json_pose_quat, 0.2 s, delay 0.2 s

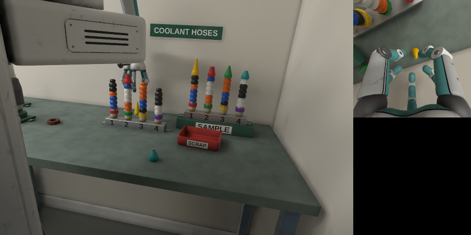R 521 447 1010, -1 -1 -100, 68 74 -1, 54, tips 0 -35 147, 33 -11 147, 20 28 146, -21 28 146, -33 -11 147. Base. Camera -85 -428 1231, 68 65 -33, 70 -71 6
{"arm": {"position": [0.521, 0.447, 1.010], "rotation": [0.002, -0.363, -0.932, 0.005], "gripper": 0.054, "thumb": [0.000, -0.035, 0.147], "index": [0.033, -0.011, 0.147], "middle": [0.020, 0.028, 0.146], "ring": [-0.021, 0.028, 0.146], "little": [-0.033, -0.011, 0.147]}, "base": [0.000, 0.000, 0.000]}

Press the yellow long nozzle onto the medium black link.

{"arm": {"position": [0.543, 0.467, 0.953], "rotation": [-0.002, -0.387, -0.922, -0.001], "middle": [0.020, 0.029, 0.146], "ring": [-0.021, 0.029, 0.146]}}
